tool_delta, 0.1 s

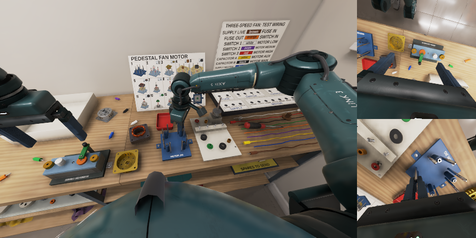R 11 400 349, 0 100 0, -35 0 -94, 7. L -307 245 176, 0 100 1, -99 0 -16, 110. Base. Head -10 45. Camera 474, 0 71 71, 100 0 0

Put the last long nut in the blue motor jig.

R500500504500500500497 L500500500 B500500500 E500500
